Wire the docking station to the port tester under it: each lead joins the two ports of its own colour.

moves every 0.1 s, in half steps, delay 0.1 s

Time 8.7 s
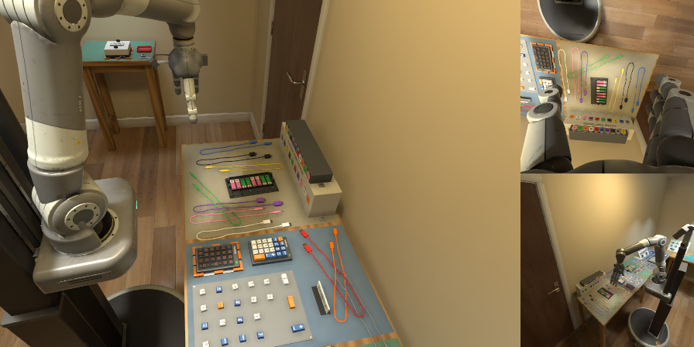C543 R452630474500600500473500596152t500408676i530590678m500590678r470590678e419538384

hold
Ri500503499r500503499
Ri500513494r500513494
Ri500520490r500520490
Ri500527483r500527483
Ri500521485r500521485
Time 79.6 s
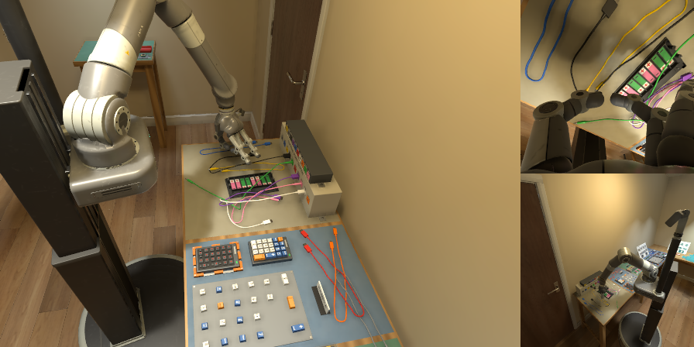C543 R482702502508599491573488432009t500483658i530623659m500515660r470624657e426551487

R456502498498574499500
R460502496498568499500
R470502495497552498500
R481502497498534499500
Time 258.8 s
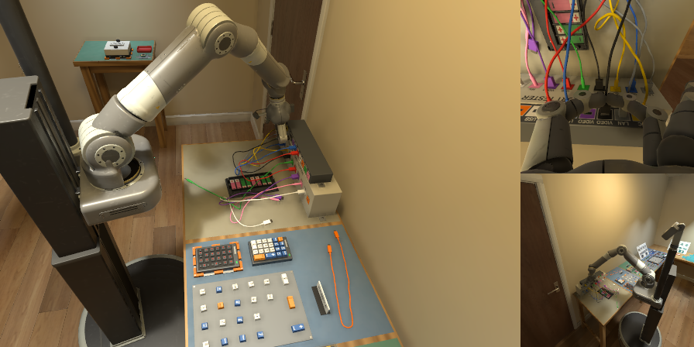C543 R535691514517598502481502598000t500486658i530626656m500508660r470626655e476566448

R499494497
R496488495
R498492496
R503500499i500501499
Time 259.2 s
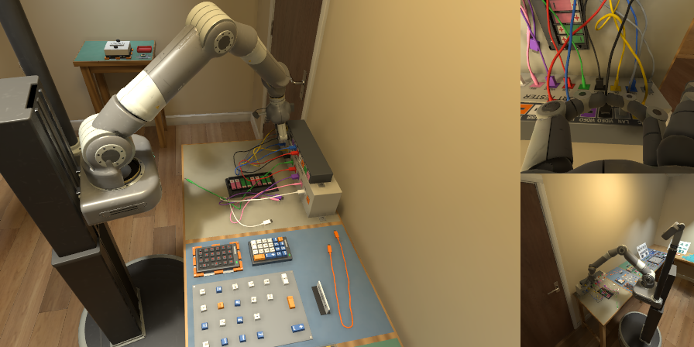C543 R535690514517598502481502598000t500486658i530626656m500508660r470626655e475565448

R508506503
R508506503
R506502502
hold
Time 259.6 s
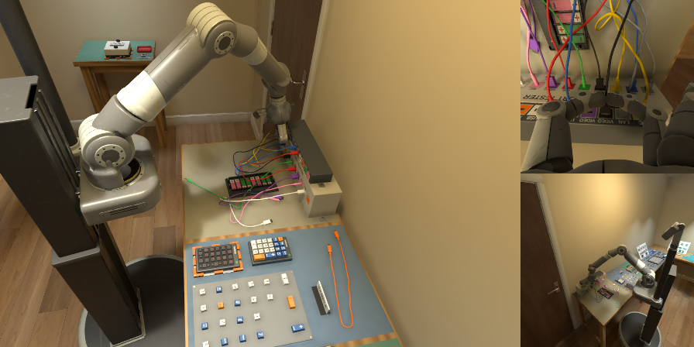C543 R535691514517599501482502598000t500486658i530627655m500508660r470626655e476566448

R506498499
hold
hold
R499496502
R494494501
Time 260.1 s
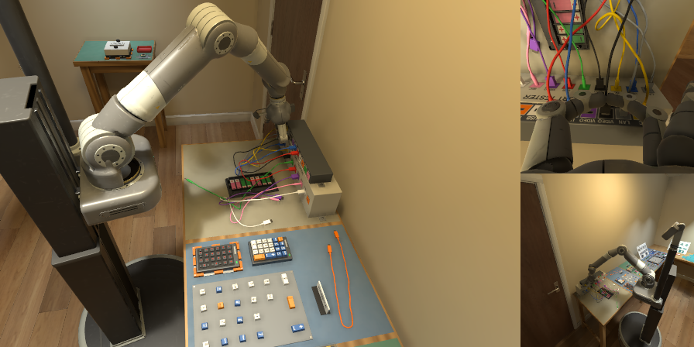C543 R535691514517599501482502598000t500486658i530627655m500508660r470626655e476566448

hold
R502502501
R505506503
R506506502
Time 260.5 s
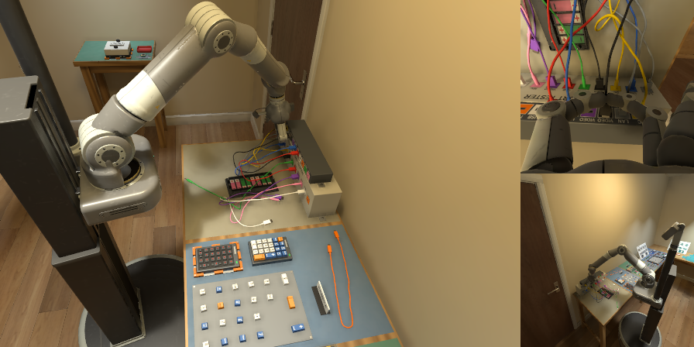C543 R535690514517598502482502598000t500486658i530627655m500507660r470626655e476565448

R504502500
hold
hold
hold
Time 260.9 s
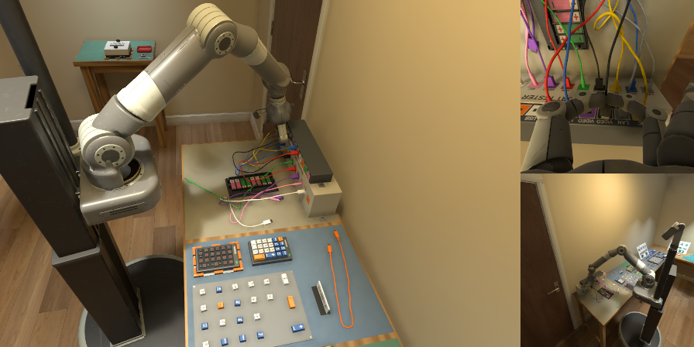C543 R535691514517598502482502598000t500486658i530627655m500507660r470626655e476566448

R506498499
R503500499
R495500497
R486498496
R480498494501498506500
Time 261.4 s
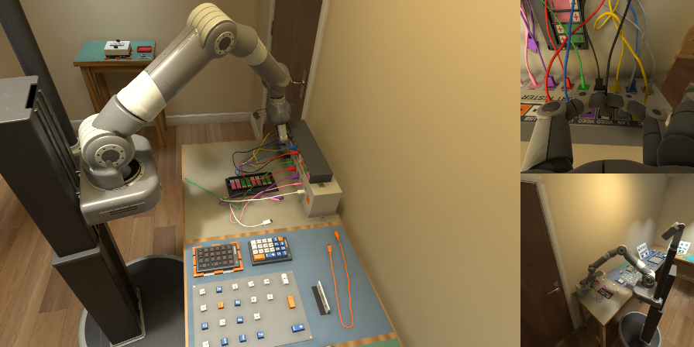C543 R535691514518598502481502598000t500486658i530627655m500507660r470626655e476565448

R482496495500496512500
R487494494499496513500
R486494496501496513500
R486494496501498513500
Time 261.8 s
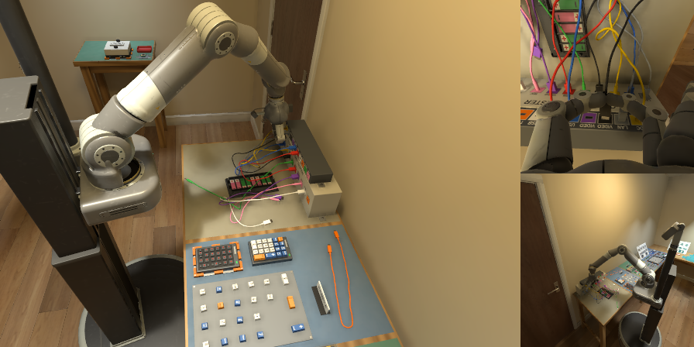C543 R531691513511599502479501598000t500486658i530627655m500507660r470626655e477565446

R489494495500498512500
R494498498500498507500
hold
hold
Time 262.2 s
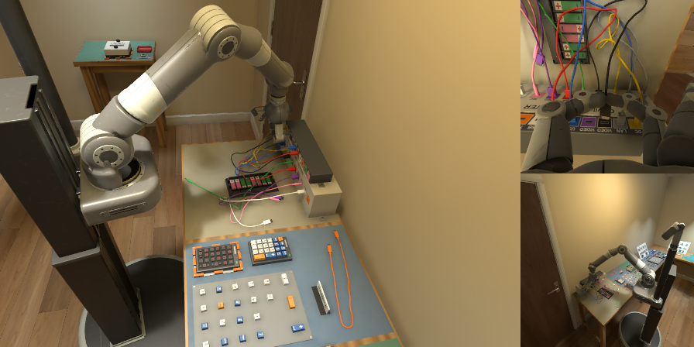C543 R529690512503600502477498597000t500486658i530627655m500507660r470626655e479566443

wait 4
R501500498
hold
hold
hold
R503500499496500502500
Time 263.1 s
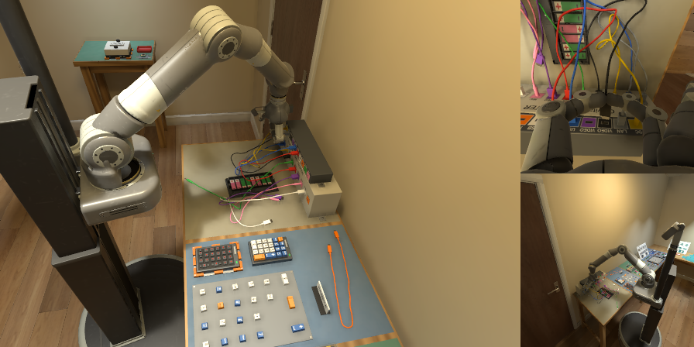C543 R529690512503600503477498597000t500486658i530627655m500507660r470626655e479566443

R507500500494498506500
R511502502491498506500
R511502502490498508500
R508500503491498506500
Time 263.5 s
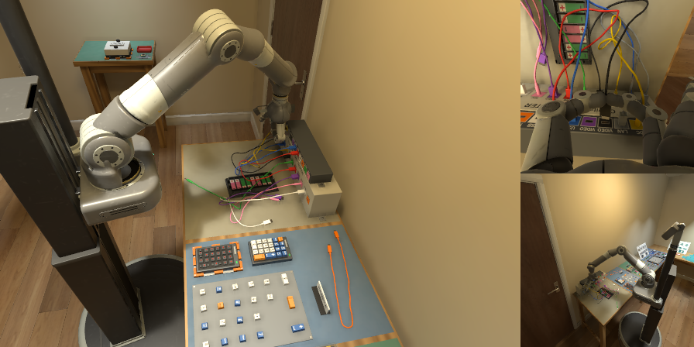C543 R530690512500600498477502597000t500486658i530627655m500507660r470626655e480569446

R509500501491498506500
R510500499491500506500
R509502501491500506500
R508500503491498506500
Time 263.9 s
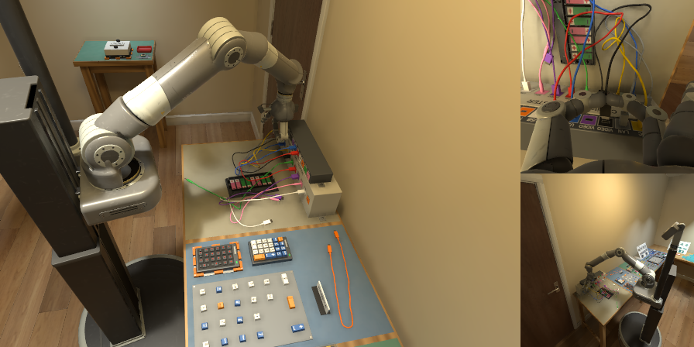C543 R532690512495599491475507597000t500486658i530627655m500507660r470626655e482574450

R509500501491498506500
R509500501491498506500
R509502501491500506500
hold
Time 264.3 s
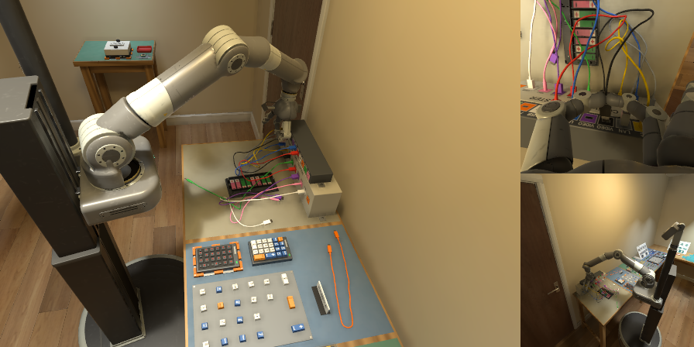C543 R534690512490598485473512596000t500486658i530627655m500507660r470626655e484580454

hold
hold
R502500501
R507502504
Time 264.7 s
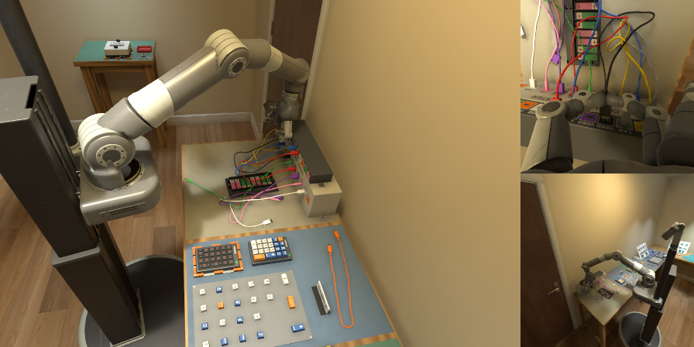C543 R534690512488598483474514595000t500486658i530627655m500507660r470626655e484583456

R507502504
R506502502
hold
hold
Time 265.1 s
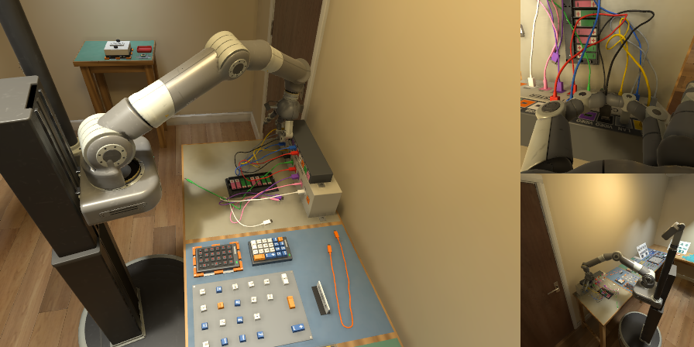C543 R535690513488598483474514595000t500486658i530627655m500507660r470626655e484584456

hold
R506500499
R507498500
hold
hold
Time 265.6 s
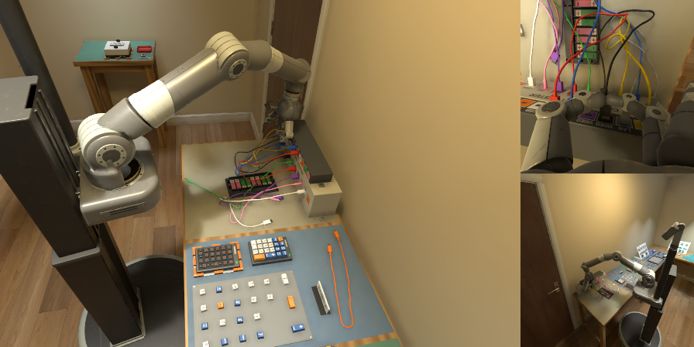C543 R536690513488598483473514595000t500486658i530627655m500507660r470626655e484584456

hold
R506498502
hold
R509498501
hold
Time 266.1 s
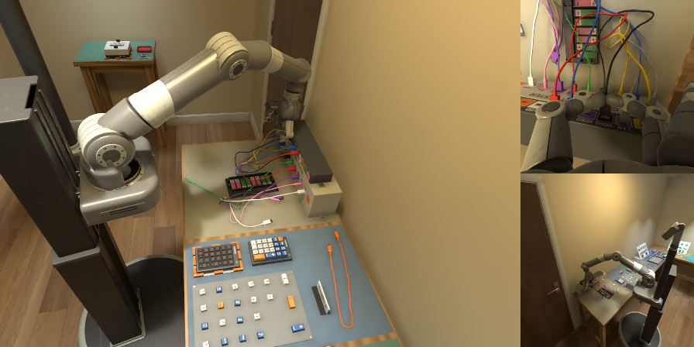C543 R536690513488598483474514595000t500486658i530627655m500507660r470626655e484585457

R509498501
hold
hold
R512498500
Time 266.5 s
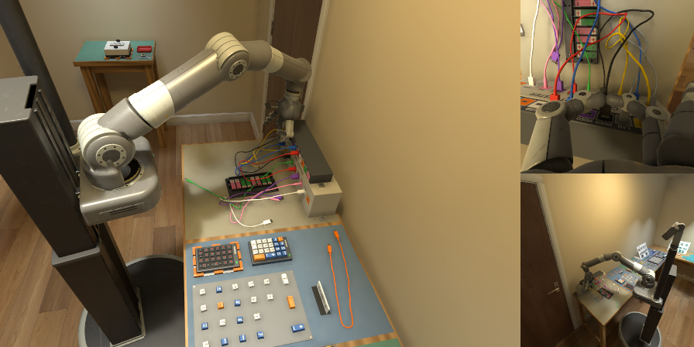C543 R536690514488598483474514595000t500486658i530627655m500507660r470626655e484585457

R512496500500498496500
R511496502503498492500
R511498502504498490500
R509498501504498490500
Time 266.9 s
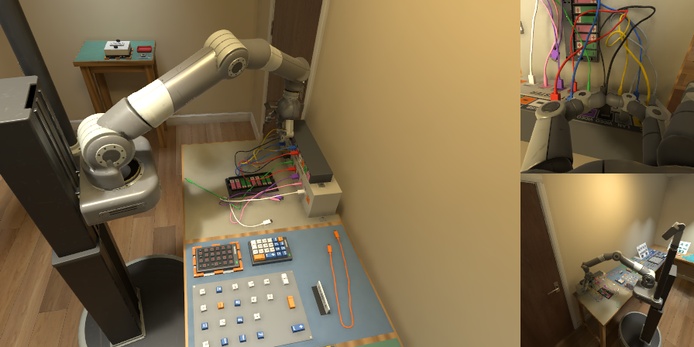C543 R536690514492598484474514595000t500486658i530627655m500507660r470626655e483582456

R508500503502498489500
R508500503502498489500
R508498503504496490500
R507498504504496490500
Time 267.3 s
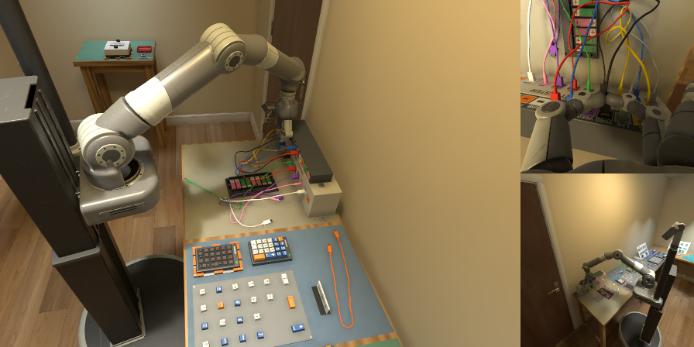C543 R536690514499599485474514595000t500486658i530627655m500507660r470626655e482579455

R507500504504498490500
R507500504503498492500
R507498504503498492500e498490492
R507500504502496489500
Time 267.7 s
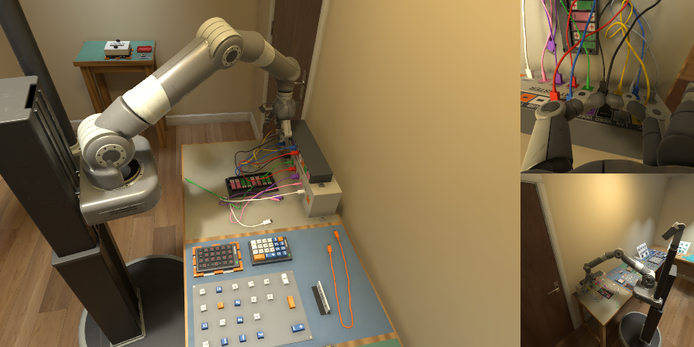C543 R536690514505599487473514595000t500485658i530627655m500507660r470626655e480575454

R507500504502496489500
R511498505503498492500
R517498506503498495500
R526496507
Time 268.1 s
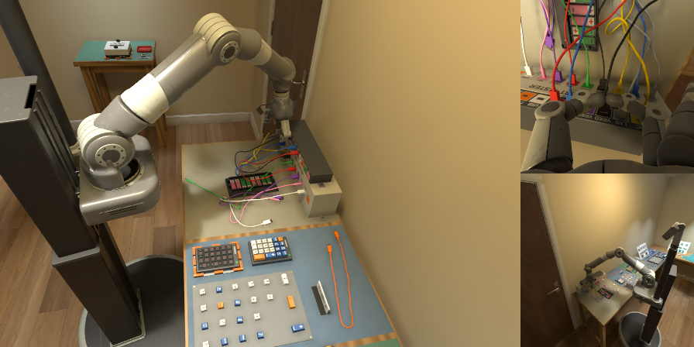C543 R536690514511599489473514595000t500485658i530627655m500507660r470626655e479573453

R532496509
R532500509
hold
R530502509
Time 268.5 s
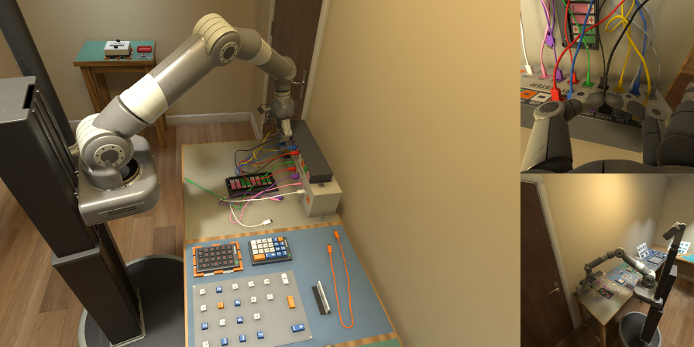C543 R537689514511599489474514596000t500484658i530627655m500507660r470626655e479573453

hold
hold
R534500510
R539498510
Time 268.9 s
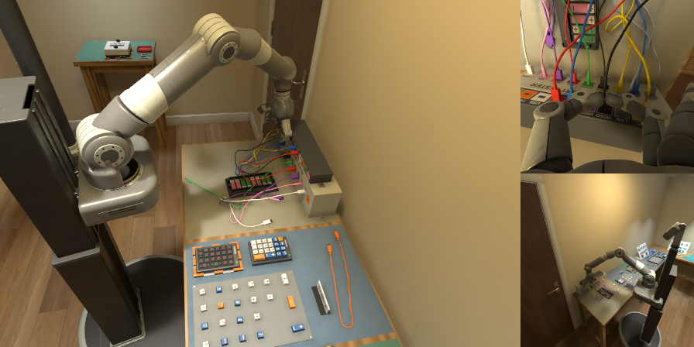C543 R537689514511599489474514596000t500484658i530627655m500507660r470626655e479573453

hold
hold
hold
R496498500
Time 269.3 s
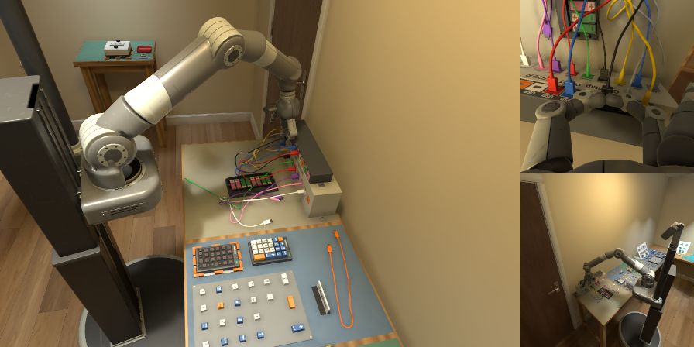C543 R543689516512599489473514595000t500487657i530627655m500506659r470626655e480575454

hold
hold
hold
R492490497t500500501i500498502m500505501r500499501
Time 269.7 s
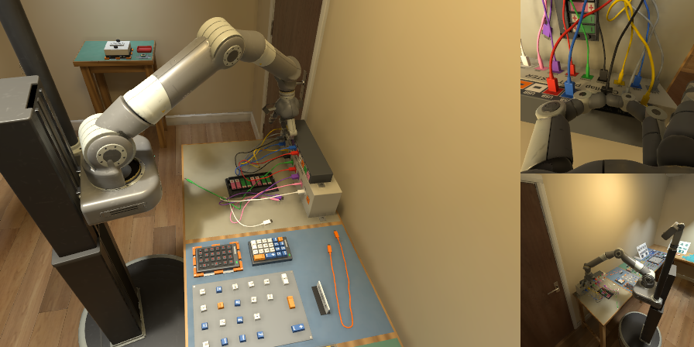C543 R542689516512599489473514595000t500487657i530627655m500506659r470626655e480575454

R483480497t500496501m500509501
R471470493r500499501
R455464488
R436466481500504500500
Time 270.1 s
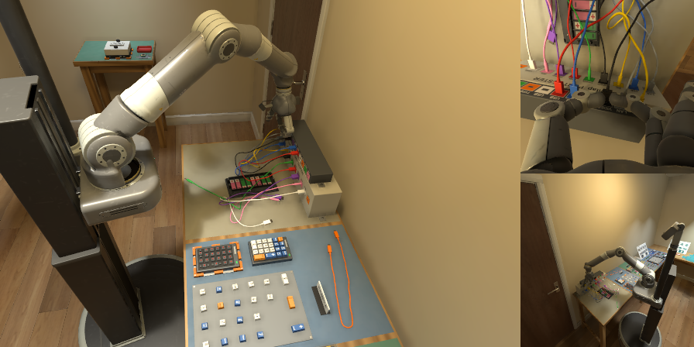C543 R537684514512599490472513595006t500484658i530625657m500514660r470625656e478570452

R424470471500512500500
R430478461501536503500
R448484455502562504500
R465490454502576504500
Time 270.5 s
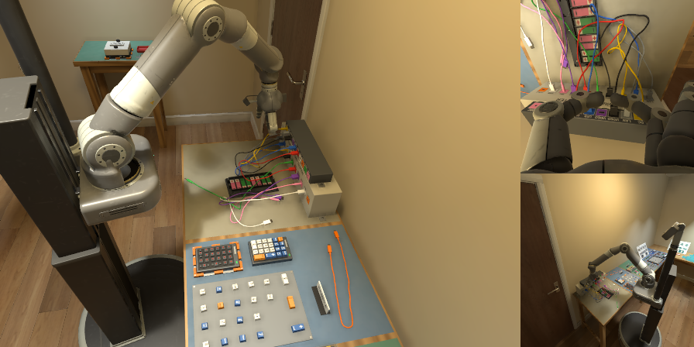C543 R522678507510599489492512599008t500483658i530625657m500515660r470625656e469558447

R472494454502582504500
R474498455505582503500
R477500455503582502500
R477502455503582502500
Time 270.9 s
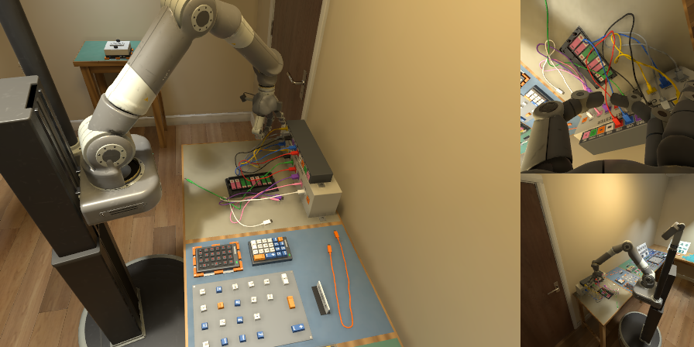C543 R515677495500599489558509581008t500483658i530625657m500515660r470625657e463551442

R476506456504580500500
R474508455503582499500
R474510455504582498500
R476514456504580498500
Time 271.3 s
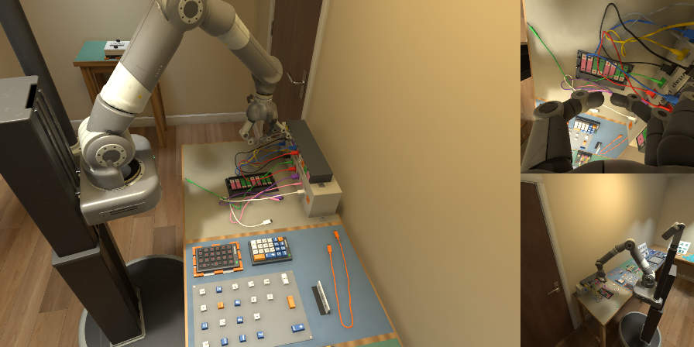C543 R510679487495600493592507538009t500483658i530625657m500515660r470625657e459547439

R474516455501580498500
R474516455502580497500
R474520455502580497500
R474522455502582497500
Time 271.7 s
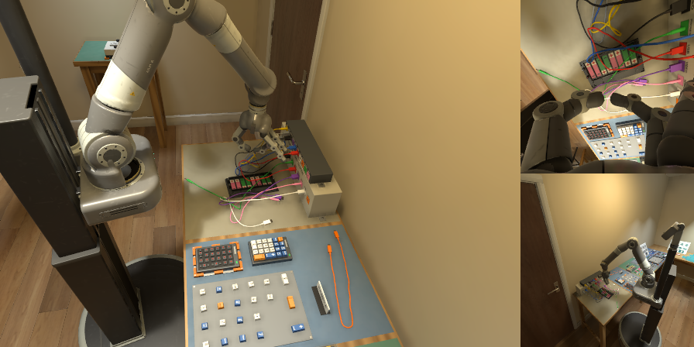C543 R505682477495600498597504476009t500483658i530625657m500515660r470625657e454543436

R475524458500582496500
R473528457499580497500
R473530457498578496500
R476530459498576496500
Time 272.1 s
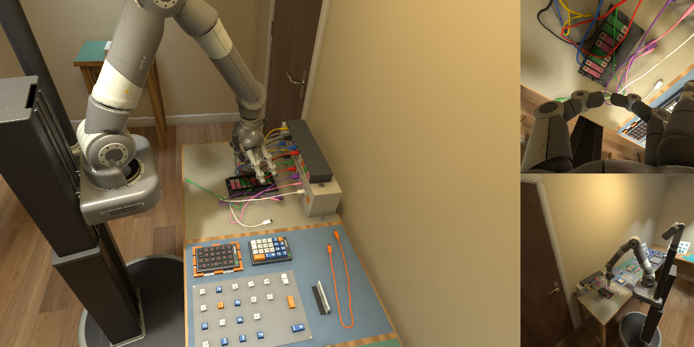C543 R499688467497600501564503423009t500483658i530625657m500515660r470625657e449541436

R477530462498572496500
R481524469498554499500
R488516481498534499500e503502502
R496508491498518499500
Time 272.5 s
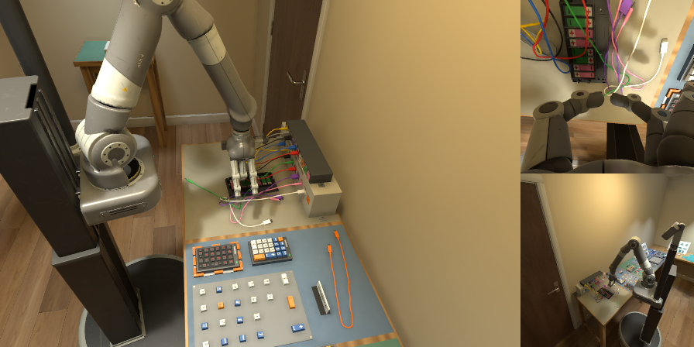C543 R495694460500600501522501402009t500483658i530625657m500515660r470625657e447541438

hold
hold
hold
R500500500
hold
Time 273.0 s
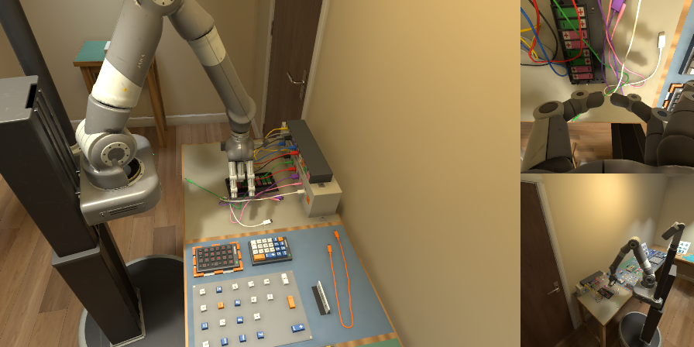C543 R494695459500600500517500401009t500483658i530625657m500515660r470625657e448541438

hold
hold
hold
R499500502
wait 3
R501520503503496499500
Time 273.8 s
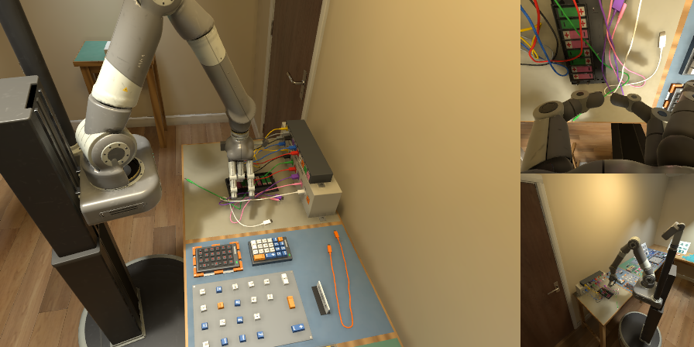C543 R494695459500600500517500401009t500483658i530625657m500515660r470625657e448541438

R500544507506492502500
R499566509508490503500
R499578509509490501500
R498580506507492500500
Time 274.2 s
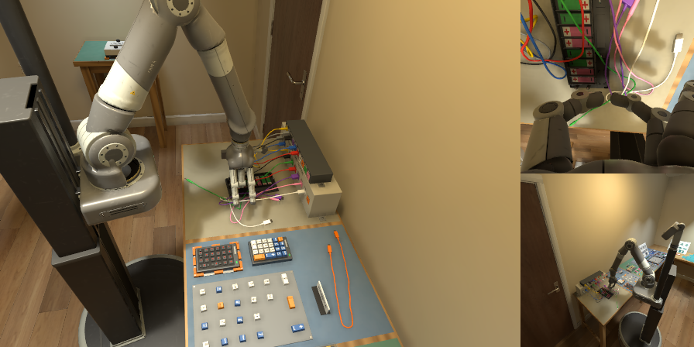C543 R494706461499600504523504403009t500483658i530625657m500515660r470625657e456546440

R500576504504496500500
R501560503
R500542500
R498528499
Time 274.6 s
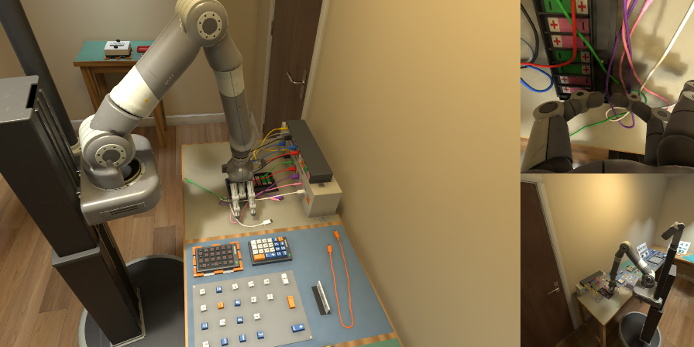C543 R494721462498600507526507404009t500483658i530625657m500515660r470625657e471557442

R500518500
R500510500
hold
hold
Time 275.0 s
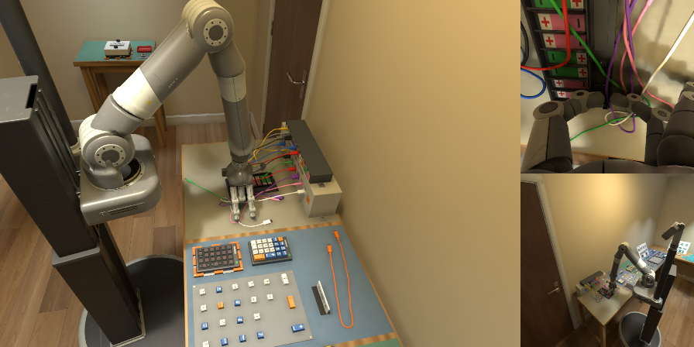C543 R494725462498600507525507404008t500483658i530625657m500515660r470625656e474560443

hold
Rr500499501
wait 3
Rt500505500m500494500
hold
Rt500505500m500494500
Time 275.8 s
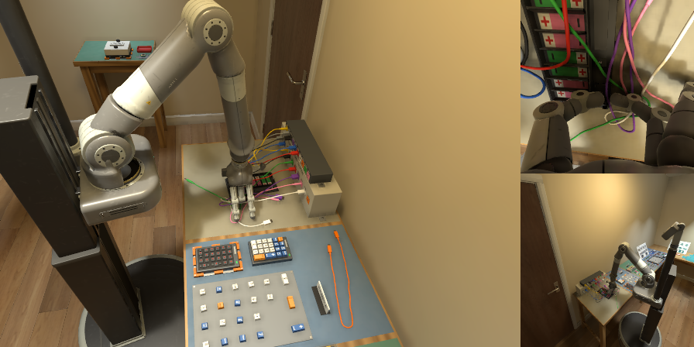C543 R494725462498600507525507404004t500485658i530625657m500512661r470625657e474560443

Rt500504500m500494499
Rt500504500m500494500
Rt500504500m500494500
Rt500505499m500495499
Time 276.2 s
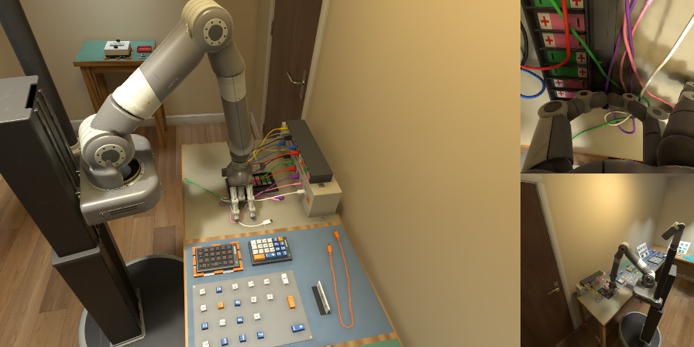C543 R494725462498600506525507404000t500489658i530625657m500508661r470625657e474560443

Rt500506499
hold
R500492500t500509493i500498502m500483489r500496503
R500480500498500499500t500516487i500494505m500471478r500493506
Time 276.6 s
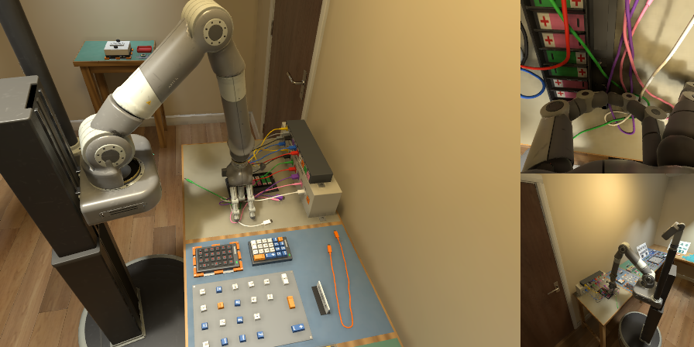C543 R494725462498600506525507404000t500490660i530625657m500508663r470625657e474560443

R497470498494498498500t500521482i500491507m500464469r500493506
R493464496489494498500i500492506r500492506
R494468498490494496500i500492506r500492506
Ri500492505r500492506
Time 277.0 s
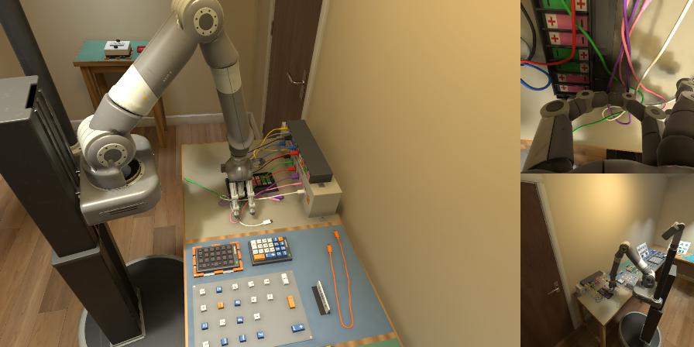C543 R493719461499600502528502404000t500490659i530616664m500507662r470617664e466556446

Ri500492505r500492505
R503500499499500502500i500492505r500492505
Ri500492505r500492505
Ri500492505r500492504
